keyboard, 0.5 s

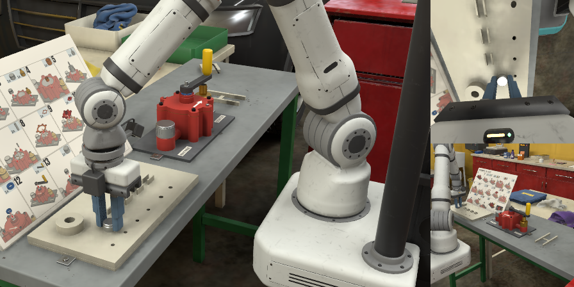R -179 541 788, 0 100 0, 92 0 -40, 23. Camera 558, 1 44 90, 100 -1 0

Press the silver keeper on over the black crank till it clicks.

> d18 r61 w74 x23
